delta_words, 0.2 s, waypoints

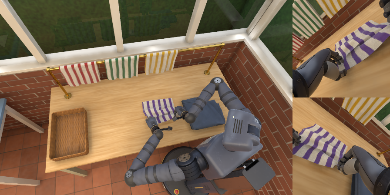R 270 1199 531, -10 99 4, -21 -6 98, 0, tips 14 37 125, 17 52 126, 5 48 125, -13 47 122, -27 49 109. L 91 1255 479, -4 97 23, 29 23 -93, 25, tips 17 -29 124, 21 -68 125, 4 -69 126, -12 -69 122, -27 -71 110. Base. Camera 1273, 3 87 50, 100 -3 0

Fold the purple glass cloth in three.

R right 5 down 8 near 14t504525490i502485494m500494497l500500500 L right 2 down 2 near 11 cw 1 open 7t498508501i500500500m500500500r500500500l500500500 B500500500
